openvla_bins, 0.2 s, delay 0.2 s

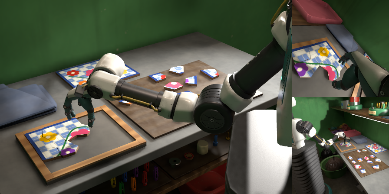R -200 66 1264, -3 85 52, -82 -31 47, 63, tips 15 8 124, 23 85 126, 6 85 126, -10 40 63, -22 40 57. Base. Camera 1599, -1 -87 -49

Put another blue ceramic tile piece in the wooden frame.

140 120 137 128 129 128 149 128 131 128 128 128 128 128 126 128 128 128 128 128 128 128 128 128 128
